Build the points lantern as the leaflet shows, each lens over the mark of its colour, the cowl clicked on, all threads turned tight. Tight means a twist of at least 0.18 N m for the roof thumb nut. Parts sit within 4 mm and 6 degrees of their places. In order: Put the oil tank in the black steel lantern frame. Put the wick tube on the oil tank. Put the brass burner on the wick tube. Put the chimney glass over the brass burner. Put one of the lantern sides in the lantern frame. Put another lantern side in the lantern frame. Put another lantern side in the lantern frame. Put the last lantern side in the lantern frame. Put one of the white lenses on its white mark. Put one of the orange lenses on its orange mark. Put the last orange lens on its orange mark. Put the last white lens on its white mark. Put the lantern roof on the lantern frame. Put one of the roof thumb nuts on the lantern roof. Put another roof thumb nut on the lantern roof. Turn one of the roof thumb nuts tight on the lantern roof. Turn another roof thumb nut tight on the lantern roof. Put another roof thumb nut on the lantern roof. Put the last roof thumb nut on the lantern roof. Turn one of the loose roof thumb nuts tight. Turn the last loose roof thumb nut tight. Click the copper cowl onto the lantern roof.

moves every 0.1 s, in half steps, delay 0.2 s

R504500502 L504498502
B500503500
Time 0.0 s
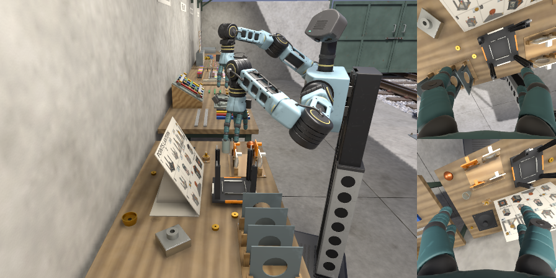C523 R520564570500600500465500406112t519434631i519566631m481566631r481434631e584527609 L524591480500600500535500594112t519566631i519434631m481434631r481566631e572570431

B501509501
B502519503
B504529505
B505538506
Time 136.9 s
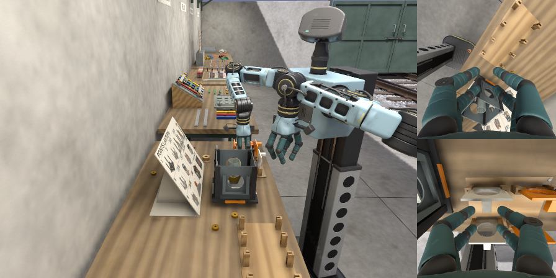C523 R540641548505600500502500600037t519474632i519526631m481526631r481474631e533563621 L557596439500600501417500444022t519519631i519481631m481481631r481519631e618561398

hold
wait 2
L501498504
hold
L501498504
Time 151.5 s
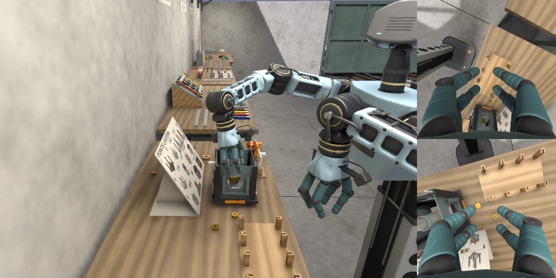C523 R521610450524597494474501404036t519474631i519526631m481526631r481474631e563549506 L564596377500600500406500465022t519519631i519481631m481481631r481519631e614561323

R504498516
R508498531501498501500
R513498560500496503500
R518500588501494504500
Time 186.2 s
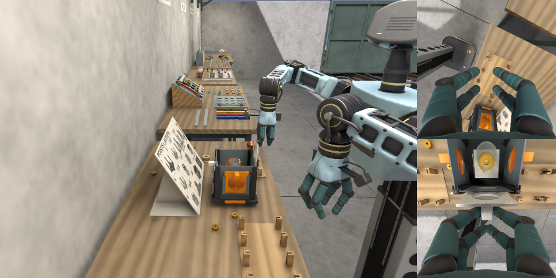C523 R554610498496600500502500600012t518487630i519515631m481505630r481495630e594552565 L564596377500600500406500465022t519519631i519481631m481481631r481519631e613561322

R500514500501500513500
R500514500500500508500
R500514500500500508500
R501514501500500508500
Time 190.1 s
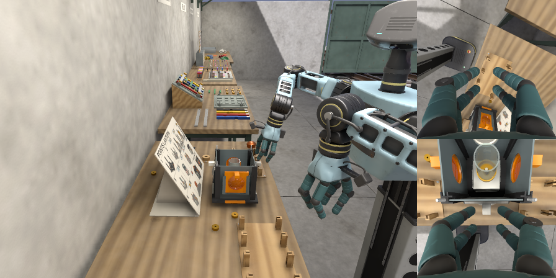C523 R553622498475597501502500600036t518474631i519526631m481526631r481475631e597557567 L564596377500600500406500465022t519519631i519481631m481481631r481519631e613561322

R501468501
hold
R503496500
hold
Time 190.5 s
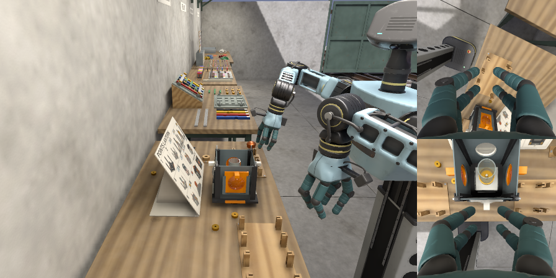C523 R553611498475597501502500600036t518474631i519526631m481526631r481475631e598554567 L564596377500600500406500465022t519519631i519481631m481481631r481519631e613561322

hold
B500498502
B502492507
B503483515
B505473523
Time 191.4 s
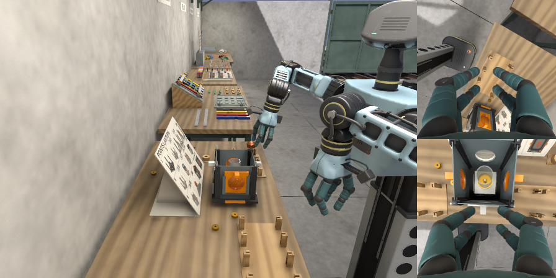C523 R549610502476597500496499600036t518474631i519526631m481526631r481475631e589554574 L567596381500600500409500459022t519519631i519481631m481481631r481519631e619561331

B514439553
B515435557
R500500503 B516432560
B517431561
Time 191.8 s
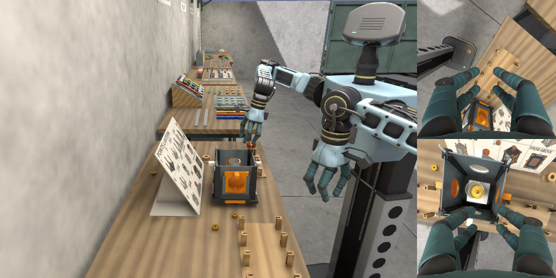C523 R537610511476597496482499598036t518474631i519526631m481526631r481475631e567554588 L571596394500600500415500447022t519519631i519481631m481481631r481519631e630561351

B517431560
B516433559
B515435557
B514439554
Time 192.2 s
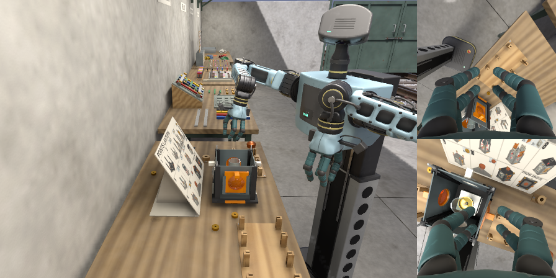C523 R520610519477597492465500594036t518474631i519526631m481526631r481475631e536554600 L574596411500600500426500433022t519519631i519481631m481481631r481519631e640561378

B513444549
B511450544
B509456538
B508464531
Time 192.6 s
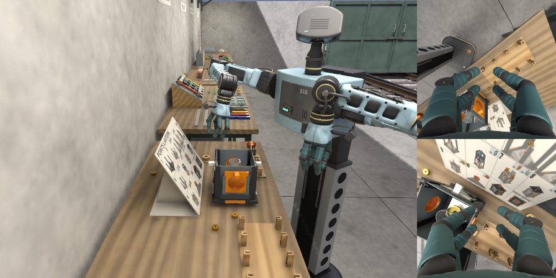C523 R504610525479597488451500587036t518474631i519526631m481526631r481475631e508554607 L575596426500600500437500422022t519519631i519481631m481481631r481519631e645561404

B506473523
B503483515
B501492508
hold
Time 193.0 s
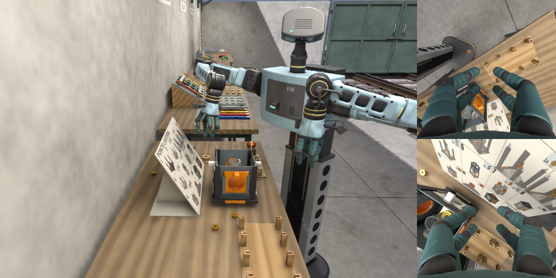C523 R494611527480597486443500582036t518474631i519526631m481526631r481475631e490554608 L574596435500600500445500417022t519519631i519481631m481481631r481519631e646561419

hold
hold
hold
hold
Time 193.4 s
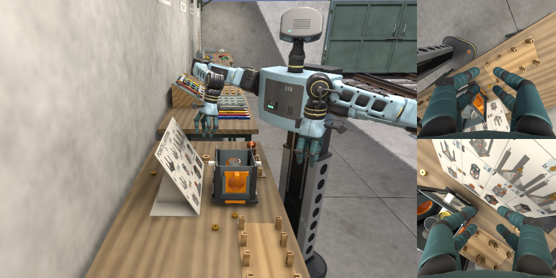C523 R494610526480597486442500581036t518474631i519526631m481526631r481475631e488554608 L575596435500600500446500416022t519519631i519481631m481481631r481519631e647561421

hold
hold
hold
R491486514501506499500t500496500i500504500m500504500r500495500
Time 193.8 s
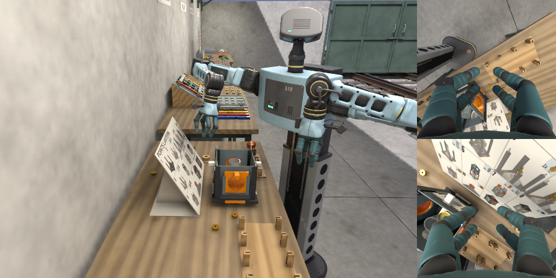C523 R493610526480597486442500581036t518474631i519526631m481526631r481475631e488554608 L574596435500600500446500416022t519519631i519481631m481481631r481519631e647561421

R477472528501516499500
R451450558503532494500r500496500
R429438585503546492500
R411444613505560487500
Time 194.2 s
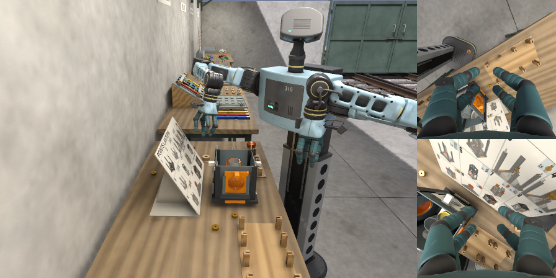C523 R492609528480597487444499583041t518471631i519528631m481528631r481472631e489554610 L574596435500600500446500416022t519519631i519481631m481481631r481519631e647561421

R405460630505568487500
R405480644506572486500
R408492649505574487500
R415498657503574486500
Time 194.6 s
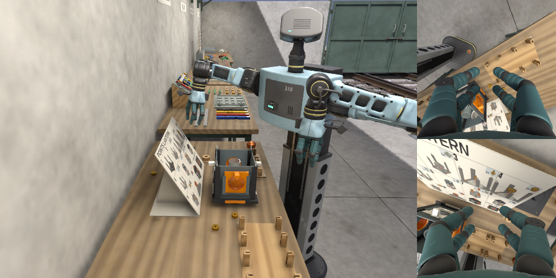C523 R479600544483598494471501596044t518470631i519530631m481529631r481470631e496558622 L574596435500600500446500416022t519519631i519481631m481481631r481519631e647561421

R420504660500574486500
R427520664500574486500
R436542661499572487500e554538536
R449576643499562490500e550536532
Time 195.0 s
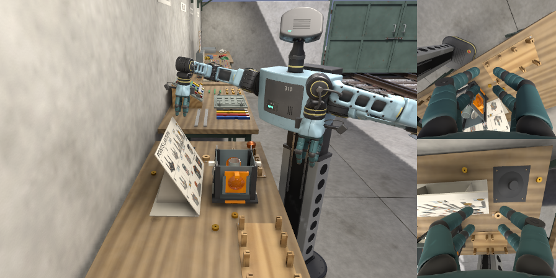C523 R465599568491600500513501599044t518470631i519530631m481530631r481470631e506564633 L574596435500600500446500416022t519519631i519481631m481481631r481519631e647561421

R462606617499550493500e548534526
R477630577500532494500e534524518
R489640544
R498646518
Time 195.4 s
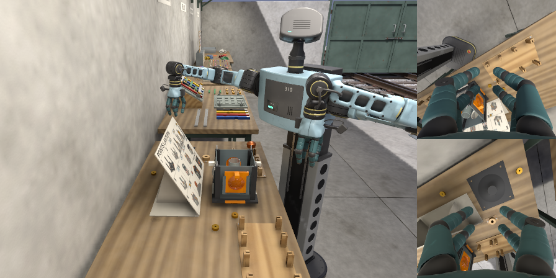C523 R455609592499600500547501588044t518470631i519530631m481530631r481470631e515570639 L574596435500600500446500416022t519519631i519481631m481481631r481519631e646562421

R501646507501502501500
R503640503
R504628502
R504598502
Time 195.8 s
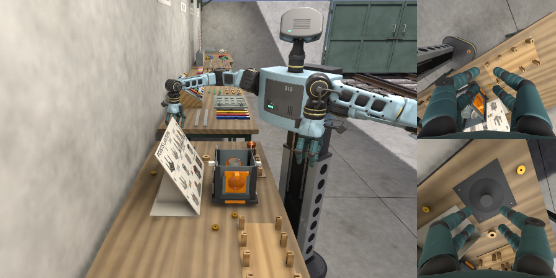C523 R454633598501600500554499584044t518470631i519530631m481530631r481470631e517572640 L574596435500600500446500416022t519519631i519481631m481481631r481519631e646561421

R504570502
R503538500
hold
hold
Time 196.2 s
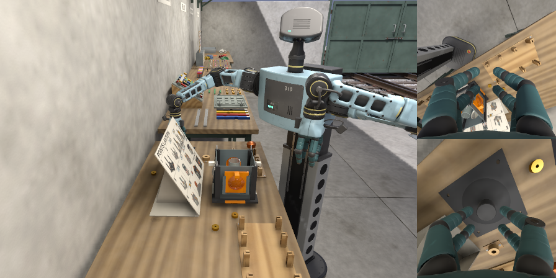C523 R454651598501600500554499584044t518470631i519530631m481530631r481470631e513570638 L574596435500600500446500416022t519519631i519481631m481481631r481519631e646561421

hold
hold
R501516501t500502500i500497500m500497500r500503500
R500532500499502501500t500507499i500489498m500489498r500511498
R500540500t500502500i500496500m500497500r500504500
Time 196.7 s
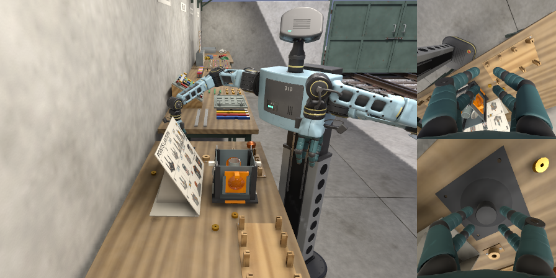C523 R454653598500600500554500584044t518470631i519530631m481530631r481470631e513570638 L574596435500600500446500416022t519519631i519481631m481481631r481519631e647561421

R503534500t500508498i500487497m500488497r500513497
R503522500t500499501i500502501m500503501r500498501
Rt500499501
Ri500506501r500495501
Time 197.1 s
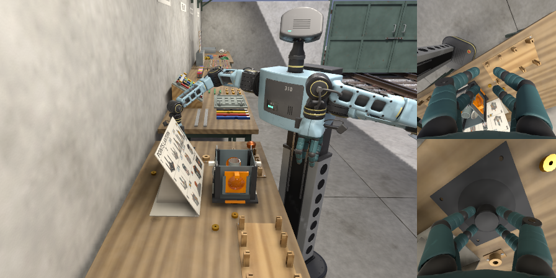C523 R454659598500600500555500584032t518475630i519523630m481523630r481477630e511570636 L574596435500600500446500416022t519519631i519481631m481481631r481519631e646561421

hold
Ri500501500
hold
Rt500505500i500490500m500490500r500505500
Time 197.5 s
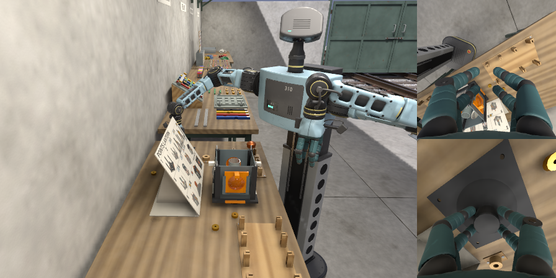C523 R454660598500600500555500584036t518474631i519526631m481526631r481474631e510570636 L574596435500600500446500416022t519519631i519481631m481481631r481519631e646561421

Ri500490500r500510500
Rt500505500i500495500m500495500r500505500
Rt500501500r500501500
Rt500509497i500487495m500487495r500512496
Rt500517494i500475489m500474489r500524490
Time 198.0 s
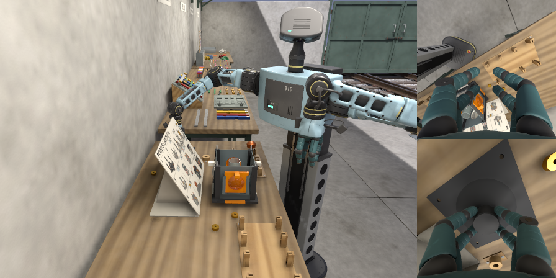C523 R454660598500600500555500584028t518478632i519521632m481522632r481478632e510570636 L574596435500600500446500416022t519519631i519481631m481481631r481519631e646561421

Rt500522490i500467483m500467483r500532484
Rt500520491i500469484r500530485
R501488501m500469484
R501474501
R501444499r500530485
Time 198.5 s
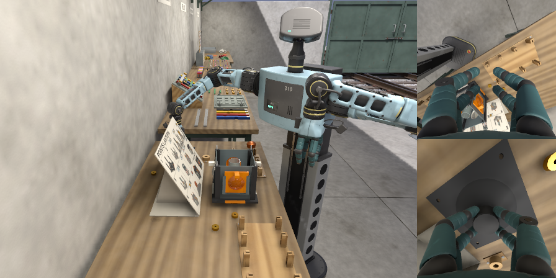C523 R454660598500600500555500584022t519481630i519519630m481519631r481480631e510570636 L574596435500600500446500416022t519519631i519481631m481481631r481519631e646561421

R501410499
R501374499
R503350500
R503338500
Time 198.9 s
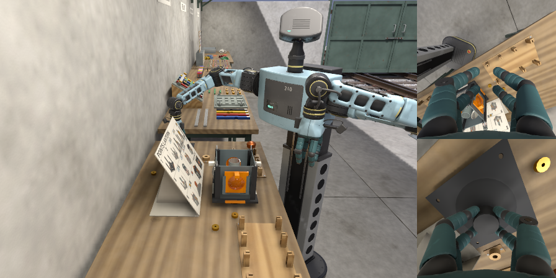C523 R454651598500600500555501584021t519481630i519519630m481519631r481480631e513570638 L574596435500600500446500416022t519519631i519481631m481481631r481519631e647561421

R503334500
R501334499
R501334499
R503338497500498500500
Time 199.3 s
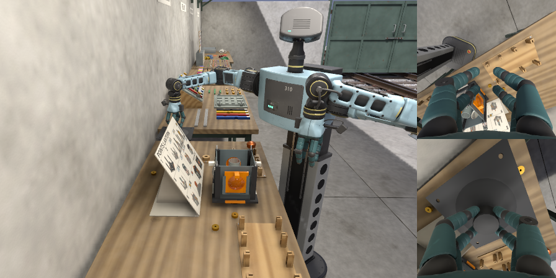C523 R454625598499600499555501584021t519481630i519519630m481519631r481480631e518570641 L574596435500600500446500416022t519519631i519481631m481481631r481519631e646561421

R506348494
R513374476500490500500
R527408447501478499500
R543442409501464499500
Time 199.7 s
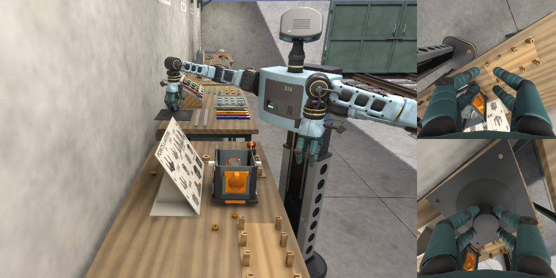C523 R454600597499600499554501584021t519481630i519518630m481519631r481480631e515568639 L574596435500600500446500416022t519519631i519481631m481481631r481519631e646561421

R559468377501450499500
R574486354500440500500t499517493i501470484m501469484r501530485
R584494342500434500500
R591498341499432499500
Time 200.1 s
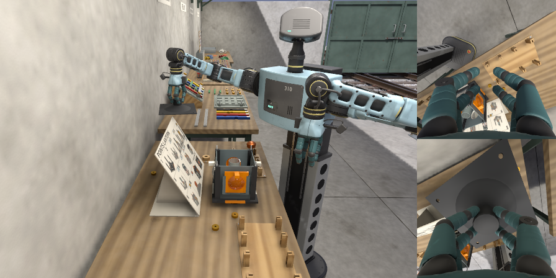C523 R460590583499600500536500593021t519481630i519518630m481519631r481480631e509565636 L574596436500600500446500416022t519519631i519481631m481481631r481519631e646561421

R597498344499432499500e436462431
R601498348499432499500e435454418
R606496351499432499500
R610496355499432499500
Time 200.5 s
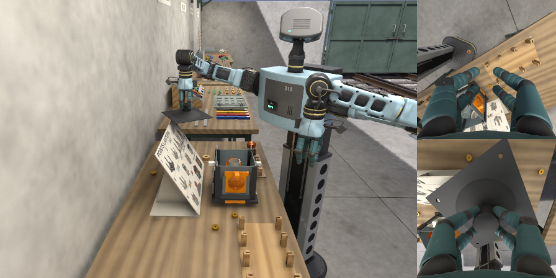C523 R474590557499600500498500600021t519481630i519518630m481519631r481480631e499561627 L574596435500600500446500416022t519519631i519481631m481481631r481519631e646561421

R615498357497432497500i501470485m501469484r501530485
R617498360497432497500e452456363
R623498362497432497500i501470485m501469484r501530485e463456352
R627508367499432499500i501470484m501469484r501530484e476460343
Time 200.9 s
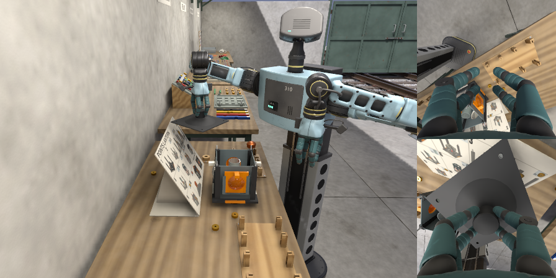C523 R491590533499600501461499592021t519481630i519518630m481519631r481480631e489553610 L574596435500600500446500416022t519519631i519481631m481481631r481519631e647561421

R631524371499432499500i501470484m501469484r501530484
R624550384499438499500i501470485m501469484r501530485
R609578403497446497500i501470485m501469484r501530485
R583586431496460498500i502470485m502469484r502530485
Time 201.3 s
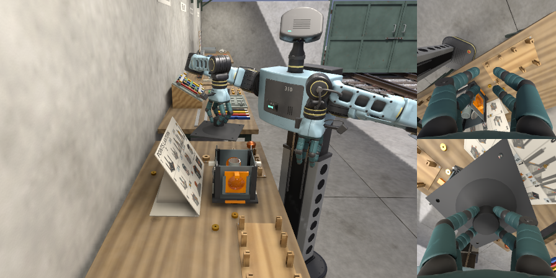C523 R512593510499600501429499570021t519481630i519518630m481519631r481480630e484546584 L574596435500600500446500416022t519519631i519481631m481481631r481519631e647561421

R553574460496476498500i502470485m502469484r502530485
R527548482496488498500i502470485m502469484r502530485
R513524496i502470485m502469484r502530485
Rt498517494i502470485m502469484r502530485
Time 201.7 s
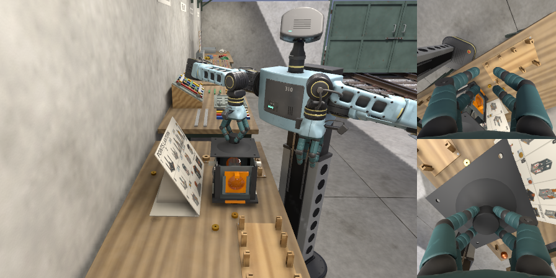C523 R524606499499600500415499553021t519481630i519518630m481519631r481480630e484549565 L574596435500600500446500416022t519519631i519481631m481481631r481519631e647561421

Ri502470485m502469484r502530485
Ri502470485m502469484r502530485
Ri502470485m502469484r502530485
Rt499518493i502470485m502469484r502530485
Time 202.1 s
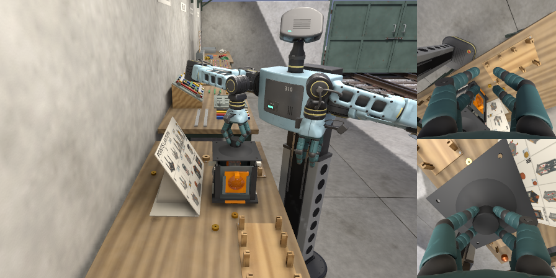C523 R525608498500600499415500552021t519481630i519518630m481519631r481480630e484551563 L574596435500600500446500416022t519519631i519481631m481481631r481519631e647561421

R500496503i502470485m502469484r502530485
R498496504i502470485m502469484r502530485
Ri502470485m502469484r502530485
Ri502470485m502469484r502530485
R501496504i502470485m502469484r502530485
Ri502470485m502469484r502530484
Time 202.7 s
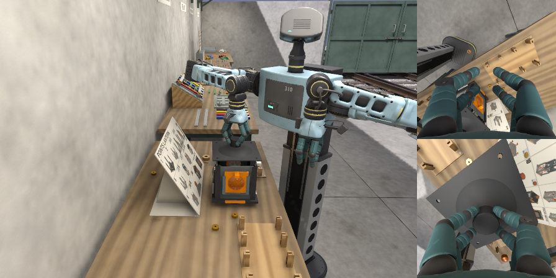C523 R525608498500600499415500552021t519481630i519518630m481519631r481480630e484551563 L574596435500600500446500416022t519519631i519481631m481481631r481519631e647561421

Ri502470485m502469484r502530484
Ri502470485m502469484r502530484
Ri502470485m502469484r502530484
R501502504500502500500i502470485m502469484r502530484
R501506507503504500500i502470485m502469484r502530484
R501510507i502470485m502469484r502530484
R501510504i502470485m502469484r502530484
R501510504i502470485m502469484r502530484
